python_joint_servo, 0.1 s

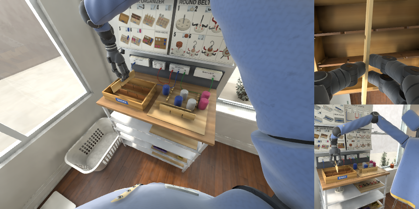R joints 128 -11 -124 81 -59 43 -59, 750 234 155, -1 -8 -100, -51 -86 7, 0, tips 0 -12 176, 15 10 177, -15 10 177. Torso joints 571. Camera 136 -1 547, 68 0 -73, 0 -100 0
arm.servo_j([2.228, -0.191, -2.164, 1.421, -1.036, 0.748, -1.024])
arm.gripper.move(0.000)
arm.move_thumb(0.000, -0.012, 0.176)
arm.move_index(0.015, 0.010, 0.177)
arm.move_middle(-0.015, 0.010, 0.177)
torso.move(0.571)

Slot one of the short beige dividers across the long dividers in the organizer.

arm.servo_j([2.194, -0.247, -2.176, 1.319, -1.045, 0.746, -1.166])
arm.move_thumb(0.000, 0.006, 0.167)
arm.move_index(0.015, -0.004, 0.171)
arm.move_middle(-0.015, -0.004, 0.171)
torso.move(0.572)
